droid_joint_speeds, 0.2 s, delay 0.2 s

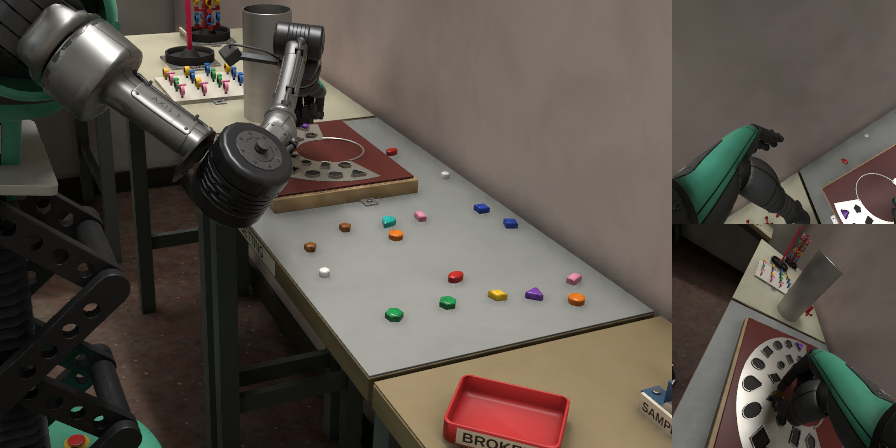R joints 56 34 -56 111 63 -69 -7, 455 10 59, 1 2 -100, 38 93 2, 2, tips 16 34 124, 16 58 126, 7 44 68, -10 41 61, -22 40 55. L joints 103 29 -56 86 60 -103 45, 587 119 371, 0 0 -100, -100 0 0, 96, tips 15 12 123, 21 -106 124, 4 -106 125, -12 -107 122, -28 -104 102. Torso joints 217. Base. Camera -35 -1288 563, 37 83 -42, 92 -39 3

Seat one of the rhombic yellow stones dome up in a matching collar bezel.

[-0.01, -0.04, -0.02, -0.14, 0.09, 0.04, -0.18, 1.00, 0.000, 0.000, 0.000, 0.000, 0.000, 0.000, 0.000, 0.000, 0.000, 0.000, 0.000, 0.000, 0.000, 0.000, 0.000, 0.00, 0.00, 0.00, 0.00, 0.00, 0.00, 0.00, 0.00, 0.000, 0.000, 0.000, 0.000, 0.000, 0.000, 0.000, 0.000, 0.000, 0.000, 0.000, 0.000, 0.000, 0.000, 0.000, 0.000, 0.000, 0.000, 0.00]
